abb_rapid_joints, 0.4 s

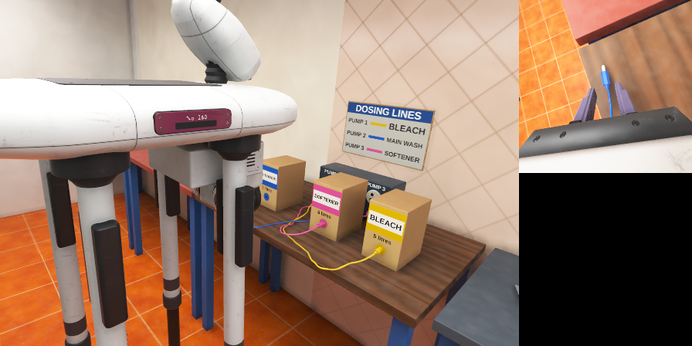R joints -97 93 100 86 120 70 -77, 590 593 67, 9 56 -83, 99 -17 -1, 34. Torso joints 673. Base. Camera -277 -638 624, 65 70 -30, 74 -67 5
MoveAbsJ [-97.2,93.4,99.8,86.0,119.8,70.4,-77.2], vmax, fine, tool0;
g_MoveTo 34.4;
Set_torso [673.2];
Set_base [0.0,0.0,0.0];

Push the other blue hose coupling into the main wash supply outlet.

MoveAbsJ [-95.5,92.9,100.2,83.6,120.6,72.1,-80.8], vmax, fine, tool0;
Set_base [0.1,0.0,0.0];
